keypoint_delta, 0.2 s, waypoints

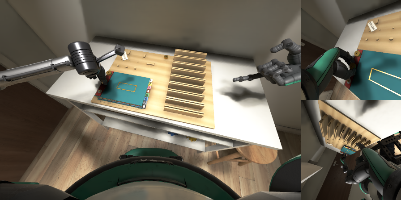R 314 208 262, -90 -27 34, -31 95 -6, 56, tips 17 21 106, 26 143 97, 6 40 64, -10 38 59, -21 38 54. L -213 380 321, 0 100 1, 55 0 -83, 17, tips 15 -30 124, 24 -62 125, 6 -62 125, -10 -41 64, -21 -39 58. Base. Head 1 52. Camera 446, 0 87 49, 100 0 0

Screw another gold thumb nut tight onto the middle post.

R499500500499505501502496501i500499500m500500501r500500500l500500500 L500501500481499507519499489t501489497i499505499m500506498r500500496l500500497 B500500500 E500500
